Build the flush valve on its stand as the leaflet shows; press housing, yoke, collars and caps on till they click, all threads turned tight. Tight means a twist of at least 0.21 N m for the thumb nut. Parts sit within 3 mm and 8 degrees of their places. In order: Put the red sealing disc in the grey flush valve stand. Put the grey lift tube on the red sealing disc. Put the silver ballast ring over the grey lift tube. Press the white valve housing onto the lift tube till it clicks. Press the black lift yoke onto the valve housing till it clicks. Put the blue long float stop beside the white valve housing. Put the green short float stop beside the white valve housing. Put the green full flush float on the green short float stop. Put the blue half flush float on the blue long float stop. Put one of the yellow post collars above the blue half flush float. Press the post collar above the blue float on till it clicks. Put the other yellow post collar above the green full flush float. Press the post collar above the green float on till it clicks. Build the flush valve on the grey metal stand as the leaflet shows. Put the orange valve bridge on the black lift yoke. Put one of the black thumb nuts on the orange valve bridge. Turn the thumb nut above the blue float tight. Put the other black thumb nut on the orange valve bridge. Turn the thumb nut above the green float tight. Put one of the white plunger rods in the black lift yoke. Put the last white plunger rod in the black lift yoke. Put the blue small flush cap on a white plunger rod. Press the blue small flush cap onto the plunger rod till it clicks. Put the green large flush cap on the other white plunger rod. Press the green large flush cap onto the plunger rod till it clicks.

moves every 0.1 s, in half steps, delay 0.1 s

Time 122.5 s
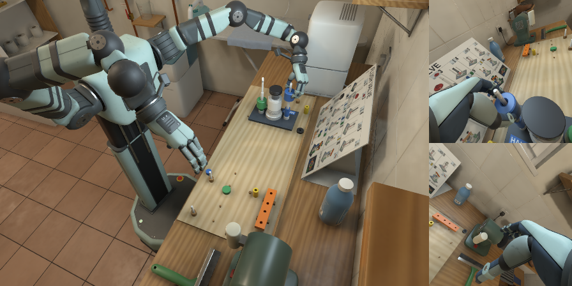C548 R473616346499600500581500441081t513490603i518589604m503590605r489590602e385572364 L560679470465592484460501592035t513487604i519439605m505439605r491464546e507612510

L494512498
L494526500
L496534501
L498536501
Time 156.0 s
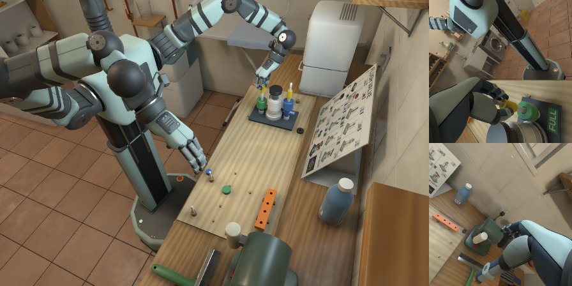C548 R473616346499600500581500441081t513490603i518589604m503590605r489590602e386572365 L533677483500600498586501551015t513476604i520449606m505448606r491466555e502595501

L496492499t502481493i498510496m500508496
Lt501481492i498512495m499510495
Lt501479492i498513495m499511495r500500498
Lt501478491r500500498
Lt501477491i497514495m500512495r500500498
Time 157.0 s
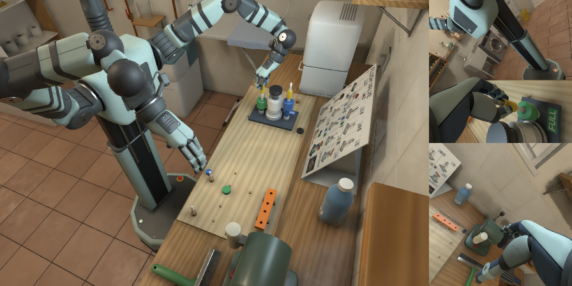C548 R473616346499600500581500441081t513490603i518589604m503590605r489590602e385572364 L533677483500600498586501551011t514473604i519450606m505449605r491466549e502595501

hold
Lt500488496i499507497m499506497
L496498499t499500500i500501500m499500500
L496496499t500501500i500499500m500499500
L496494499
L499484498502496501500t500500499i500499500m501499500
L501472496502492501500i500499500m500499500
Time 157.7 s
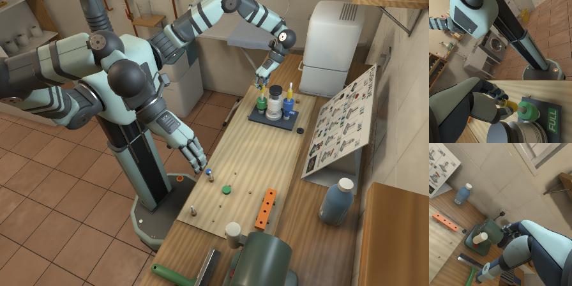C548 R473616346499600500581501441081t513490603i518589604m503590605r489590602e386572364 L533677483500600498586501551015t514475605i520449606m505447605r491465548e502595502

L508464488500482500500t500504500i499495500m500495500r500500501
L515466477498472499500t499508501i499491499m500492500r500501504
L516478465500466500500t499507500i500492499m500494499r500501505
L515488455500466500500t499504500m500496500r500501505
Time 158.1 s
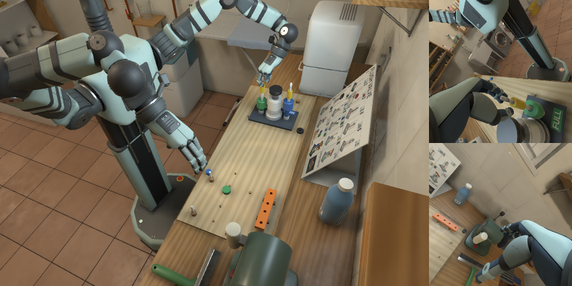C548 R473616346499600500581500441081t513490603i518589604m503590605r489590602e386572364 L535671480500600498579501562022t513478604i519444606m506443605r491466549e500593506

L513496450500466500500i501499500
L509500448500464500500r500500502
L505502447500464500500
L501502448501464498500r500500501
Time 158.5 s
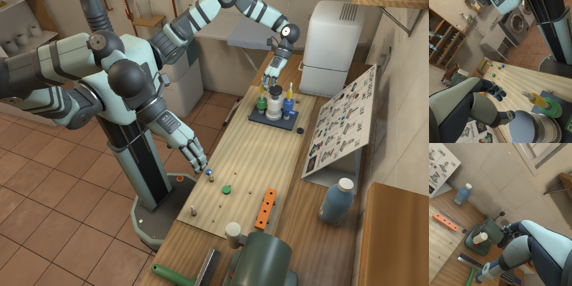C548 R473616346499600500581501441081t513490603i518589604m503590605r489590602e386572364 L539670469499600498558502582030t513482604i520439605m506439605r491467554e499591503

L498502449501464498500
L498504449500466500500
L499506448500466500500
L497508447500464500500
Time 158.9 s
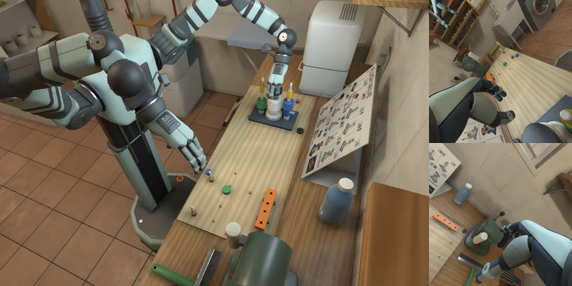C548 R473616346499600500581500441081t513490603i518589604m503590605r489590602e385572365 L540671459499600499538501593030t513482604i520439605m506439605r491467555e497588499

L495506446499464498500
L492508448499464498500
L492508450500464500500
L490508449500466500500
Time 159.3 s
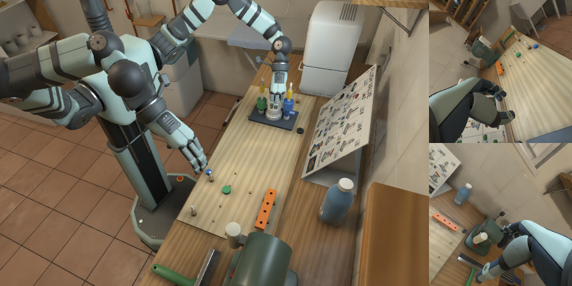C548 R473616346499600500581501441081t513490603i518589604m503590605r489590602e386572365 L540673448500600499512501599030t513482604i520439605m506439605r491467555e495584493

L489508451500466500500
L487510450500466500500
L485512452501466498500
L481512453501464498500
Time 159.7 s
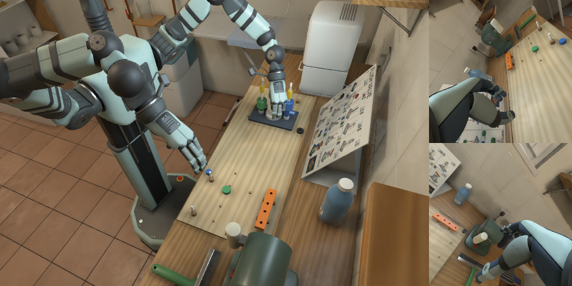C548 R473616345499600500581501441081t513490603i518589604m503590605r489590602e386572365 L538675436499600499484501599030t513482604i520439605m506439605r491467555e491581484

L478514456498464499500
L476518460498466499500
L474526469500472500500
L477528481500480500500
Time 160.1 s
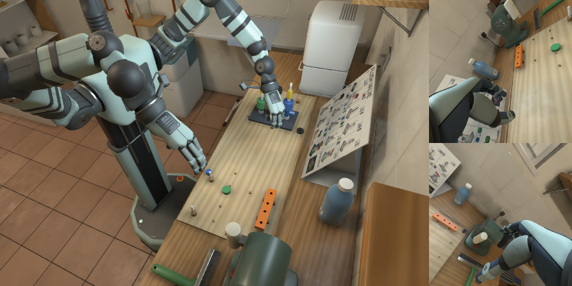C548 R473616345499600500581500441081t513490603i518589604m503590605r489590602e385572365 L535678427500600498461501592030t513482604i520439605m506439605r491467555e488579478

L486518492500490500500
L494506498
hold
hold
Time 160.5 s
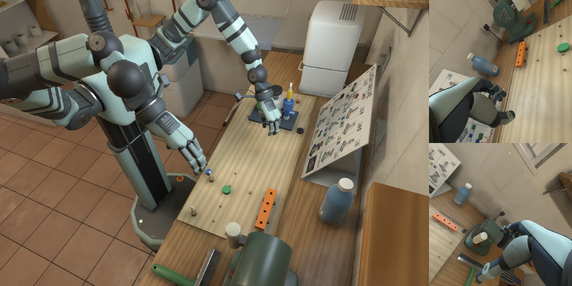C548 R473616345499600500581501441081t513490603i518589604m503590605r489590602e385572365 L532682424499600499453501588030t513482604i520439605m506439605r491467555e487580474

hold
hold
L499498502
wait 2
L499498502
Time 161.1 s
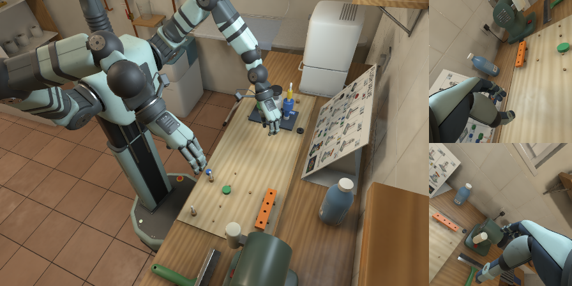C548 R473616345499600500581500441081t513490603i518589604m503590605r489590602e385572364 L532682424499600499453501588030t513482604i520439605m506439605r491467555e487580474

hold
L499500502500498500500
B502496501
B509486502
B517472503
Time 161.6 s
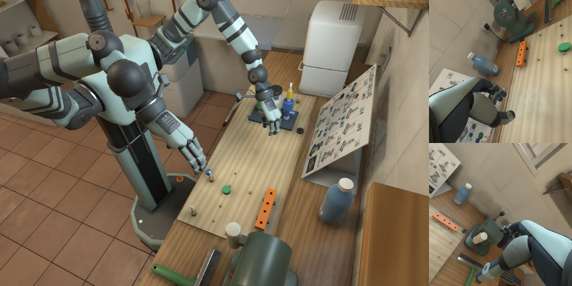C548 R473616345499600500581500442081t513490603i518589604m503590605r489590602e385572364 L532682424499600498452501588030t513482604i520439605m506439605r491467555e487580473

B523461505
B526456506
B526459505
B520468503
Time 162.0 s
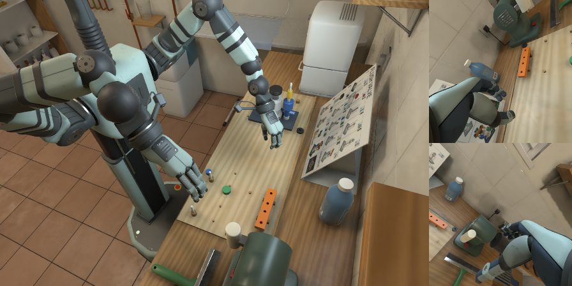C548 R473617322499600501582501443081t513490603i518589604m503590605r489590602e386572342 L531683402499600499451500587030t513482604i520439605m506439605r491467555e485580452

L499496516498500499500 B511481502
hold
hold
hold
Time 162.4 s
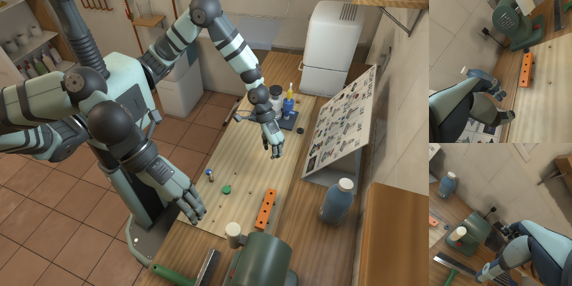C548 R473616318499600500582500443081t513490603i518589604m503590605r489590602e385572336 L531682399500600499451501587030t513482604i520439605m506439605r491467555e484580448

hold
hold
hold
hold
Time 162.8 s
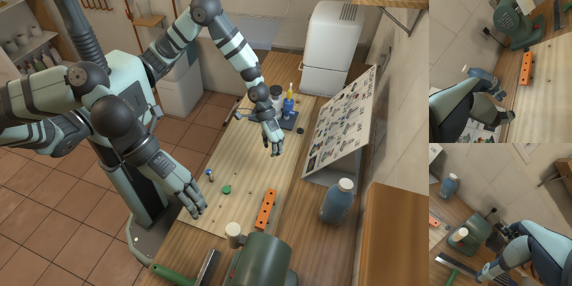C548 R473616319499600500582501443081t513490603i518589604m503590605r489590602e386572337 L531683399500600499451501587030t513482604i520439605m506439605r491467555e485580448

hold
hold
hold
L495500476500490500500t500502500i500498500m500498500
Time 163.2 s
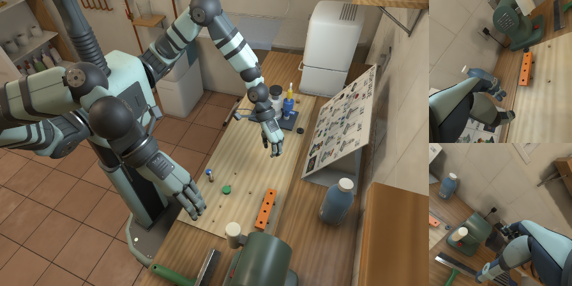C548 R473616319499600500582500443081t513490603i518589604m503590605r489590602e385572336 L531682400500600498451501587030t513482604i520439605m506439605r491467555e484580448

L490502449500480500500t500505500i500495500m500495500
L485510431501474498500t500509500i500491500m500492500
L482518426501468498500t500511500i500489500m500490500
L480524425500466500500t500510500i500490500m500491500
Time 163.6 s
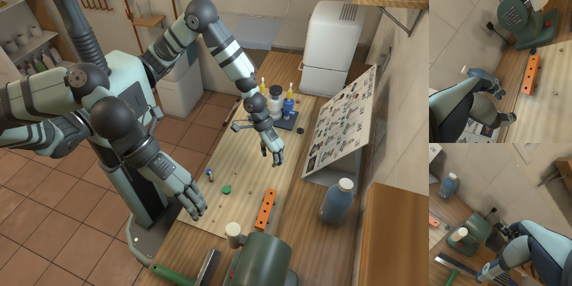C548 R473616319499600500582501443081t513490603i518589604m503590605r489590602e385572336 L529684389500600499438501579042t512488604i520433605m506433605r491467555e482581440

L482526426500466500500i500494500
L486528427500466500500
L486530427501466498500
L487534431499466498500e491556445
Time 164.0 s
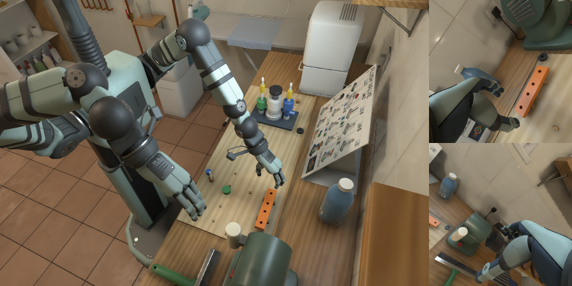C548 R473616319499600500582500443081t513490603i518589604m503590605r489590602e385572336 L526690372499600499421500561057t512496604i520426605m506426605r491467555e476587425

L486538440498468499500e506564458
L490542462498474499500e515562471
L493542481500482500500e516554480
L497526495500490500500e514536489
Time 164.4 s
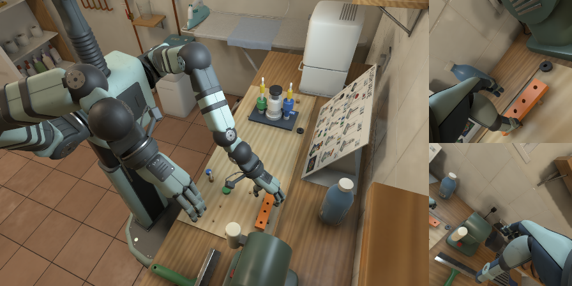C548 R473616319499600500582501443081t513490603i518589604m503590605r489590602e385572336 L524700360500600499409500542058t512496604i520426605m506426605r491467555e477601415

L499508502
hold
hold
hold
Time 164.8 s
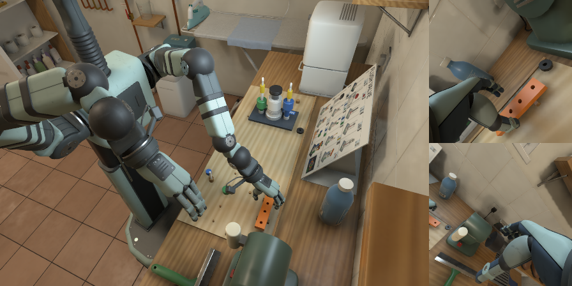C548 R473616319499600500582500443081t513490603i518589604m503590605r489590602e385572336 L524701360500600499408500540058t512496604i520426605m506426605r491467555e477603414

hold
L501498502
hold
L501498504
hold
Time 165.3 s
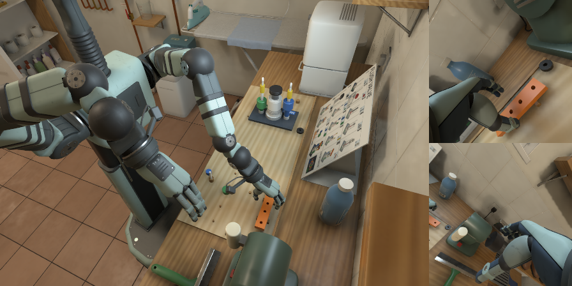C548 R473616319499600500582501443081t513490603i518589604m503590605r489590602e385572336 L525701360500600499408500540058t512496604i520426605m506426605r491467555e477603415

hold
hold
L498514501t500495500i500503500m500503500e509518498
L498528501t500494500i500504500m500505500e519532499
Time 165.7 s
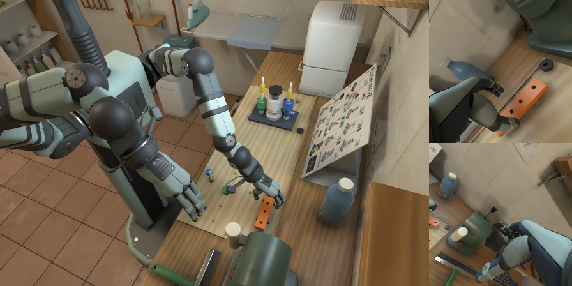C548 R473616319499600500582500443081t513490603i518589604m503590605r489590602e385572336 L525701360500600499408500540058t512496604i520426605m506426605r491467555e478603415

L497536503t500494500i500504500e518536497
L499532502498498499500t500495500i500505500m500505500
L499524502t500495500i500505500m500505500
L497518503i500505500m500505500
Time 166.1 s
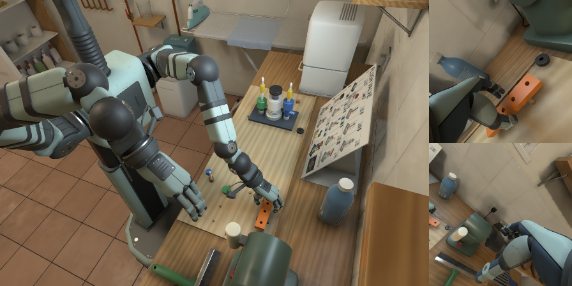C548 R473616319499600500582501443081t513490603i518589604m503590605r489590602e385572336 L525709360500600499408500540046t513489604i520431605m506432605r491467555e480608414

L499510504t500496500i500505500m500505500
L499506504t500496500i500505500m500506500
L499502502t500496500i500505500m500505500
Lt500496500i500506500m500506500
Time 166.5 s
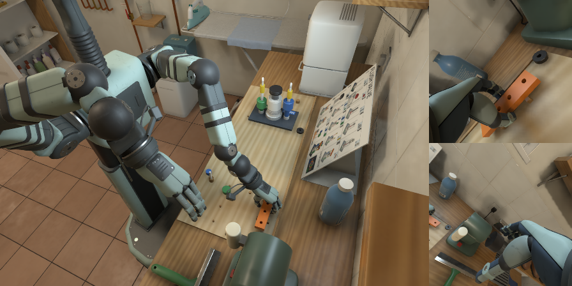C548 R473616319499600500582500443081t513490603i518589604m503590605r489590602e385572336 L524711360500600499408501540033t513484604i520438606m506439606r491467555e481611414

Lt500496500i500506500m500506500
Lt500496500i500506500m500501500
Lt500497499i500502499m500502499
L499500504t501488498i499505499m499506498r500499499
